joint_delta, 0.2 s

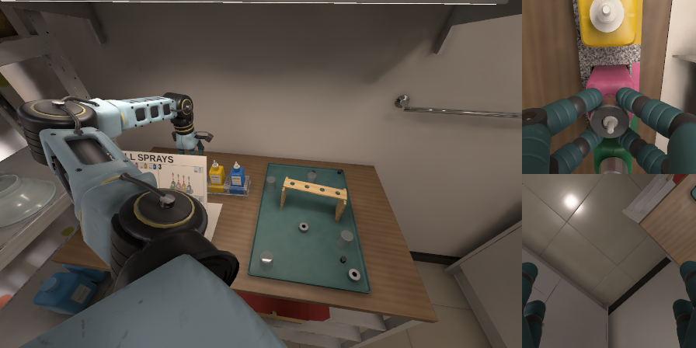R joints 124 31 -109 71 -63 98 128, 536 -189 354, 0 0 -100, 0 100 0, 112, tips 19 -66 131, 19 66 131, -19 66 131, -19 -66 131. L joints 65 114 -85 81 -77 74 -166, 228 685 128, 0 0 -100, -68 -73 0, 10, tips 19 13 130, 19 -13 130, -19 -12 131, -19 13 131. Torso joints 721. Base. Head 55 43. Camera 100 69 606, 42 60 -68, 82 -58 0

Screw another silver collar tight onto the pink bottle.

Ri500500500m500500500r500500500 L500500499501500499500513t499507500i500493500m500491500r500507500 B500500500
